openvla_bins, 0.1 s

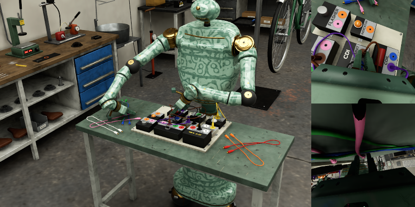R -144 56 2212, 69 29 66, -58 -32 75, 22. L 101 55 2066, -51 62 59, 44 -40 80, 10. Base. Camera 1877, -5 -90 -43

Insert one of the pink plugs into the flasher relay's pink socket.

128 128 128 128 128 128 50 128 128 128 128 128 128 0 128 128 128
